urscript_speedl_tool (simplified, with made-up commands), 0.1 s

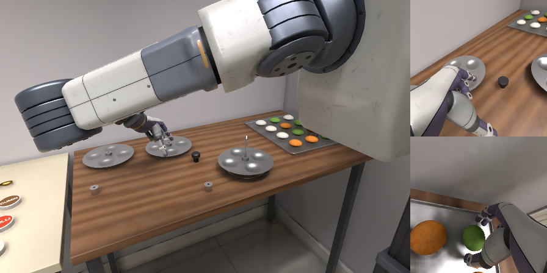R 521 458 996, 0 100 0, 100 0 -9, 66, tips 15 6 124, 24 87 125, 6 88 125, -10 40 66, -21 39 60. L -140 381 772, 45 89 -2, -4 0 -100, 72, tips 15 12 123, 15 -106 124, 6 -43 74, -10 -41 66, -21 -39 59. Base. Camera 484, -1 42 91, 100 3 0

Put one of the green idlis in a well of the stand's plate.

right: speedl(in_tool([0.000, 0.000, 0.000, 0.00, 0.00, 0.00]), a=5)
right: rq_move(79)
right: set_thumb([0.000, 0.000, 0.000])
right: set_index([0.000, 0.000, 0.000])
right: set_middle([0.000, 0.000, 0.000])
right: set_ring([0.000, 0.000, 0.000])
right: set_little([0.000, 0.000, 0.000])
left: speedl(in_tool([0.000, 0.000, 0.000, 0.00, 0.00, 0.00]), a=5)
left: rq_move(65)
left: set_thumb([0.000, 0.000, 0.000])
left: set_index([0.000, 0.000, 0.000])
left: set_middle([0.000, 0.000, 0.000])
left: set_ring([0.000, 0.000, 0.000])
left: set_little([0.000, 0.000, 0.000])
set_base([0.000, 0.000, 0.00])
